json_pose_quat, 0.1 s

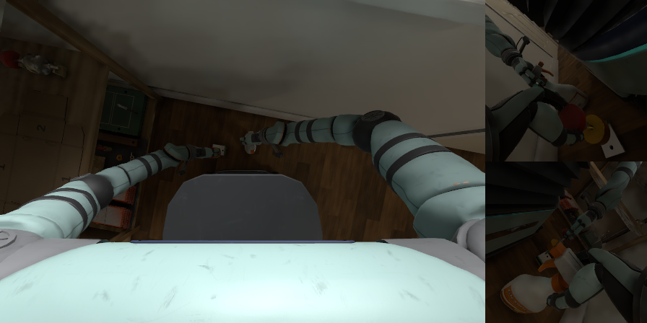R 364 -39 222, 5 0 -100, -4 100 0, 51, tips 13 7 105, 18 71 105, 3 71 105. L 313 147 190, 8 -10 -99, -12 99 -11, 44, tips 13 -11 104, 18 -68 105, 4 -68 105. Base. Head 0 62. Camera 285 1 1035, -1 0 -100, 0 -100 0
{"right": {"position": [0.364, -0.039, 0.222], "rotation": [0.025, -0.022, 0.999, 0.000], "gripper": 0.051, "thumb": [0.013, 0.007, 0.105], "index": [0.018, 0.071, 0.105], "middle": [0.003, 0.071, 0.105]}, "left": {"position": [0.313, 0.147, 0.190], "rotation": [0.036, -0.060, 0.996, -0.051], "gripper": 0.044, "thumb": [0.013, -0.011, 0.104], "index": [0.018, -0.068, 0.105], "middle": [0.004, -0.068, 0.105]}, "base": [0.000, 0.000, 0.000], "head": [0.000, 1.082]}

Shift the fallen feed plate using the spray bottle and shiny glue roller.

{"right": {"position": [0.365, -0.039, 0.221], "rotation": [0.026, -0.023, 0.999, 0.000], "gripper": 0.052, "index": [0.018, 0.072, 0.105]}, "left": {"position": [0.313, 0.147, 0.191], "gripper": 0.029, "thumb": [0.016, -0.049, 0.091], "index": [0.017, -0.044, 0.100], "middle": [0.005, -0.054, 0.102]}}
